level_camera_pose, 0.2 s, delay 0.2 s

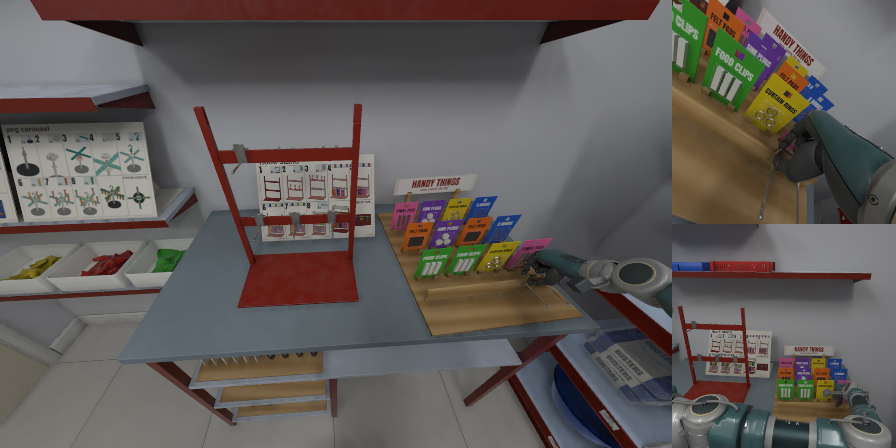R 528 501 391, -3 97 23, -13 -23 97, 3, tips 15 34 124, 16 59 125, 6 44 70, -10 40 62, -21 40 56. Base. Camera 571, 0 62 78, 100 0 0
R632625348497597523487477597003t500500500i500500500m500500500r500500500l500500500 B500500500

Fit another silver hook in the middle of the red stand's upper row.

R632617348497597523487477596000t501511496i502490496m500500496r500501496l501501498
